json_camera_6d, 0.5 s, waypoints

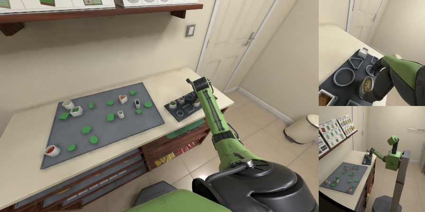R 273 -47 741, -8 57 82, 84 -40 36, 59, tips 15 8 124, 24 83 125, 6 83 126, -10 43 56. Base. Head -18 48. Camera 592, 0 -67 -74
{"arm": {"position": [0.273, -0.047, 0.741], "rotation": [-0.537, -0.715, 0.448, 0.840, -0.403, 0.363], "gripper": 0.059, "thumb": [0.015, 0.008, 0.124], "index": [0.024, 0.083, 0.125], "middle": [0.006, 0.083, 0.126], "ring": [-0.010, 0.043, 0.056]}, "base": [0.000, 0.000, 0.000], "head": [-0.314, 0.839]}

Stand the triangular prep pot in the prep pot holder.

{"arm": {"position": [0.322, -0.059, 0.717], "rotation": [-0.573, -0.578, 0.581, 0.819, -0.432, 0.378], "gripper": 0.069, "thumb": [0.015, 0.004, 0.124], "index": [0.024, 0.088, 0.125], "middle": [0.006, 0.088, 0.126], "ring": [-0.010, 0.041, 0.066]}, "base": [0.000, 0.000, 0.000], "head": [-0.312, 0.840]}
